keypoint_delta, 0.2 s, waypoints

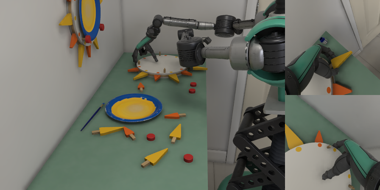R 3 568 1489, 20 98 -4, -95 20 23, 96, tips 16 -12 123, 23 100 126, 6 103 126, -10 40 66, -21 39 60. L 245 581 1433, 0 100 -1, -39 0 -92, 35, tips 16 -21 125, 25 -70 126, 7 -71 126, -10 -43 56, -22 -42 51. Base. Camera 603, -1 46 89, 100 3 0

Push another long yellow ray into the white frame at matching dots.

R501500500496501502505500500t500500501i499491502m500502499r500500499l500500500 L503501495498500502508498507t500501500i500498500m500499500r500501500l500500500 B500500500
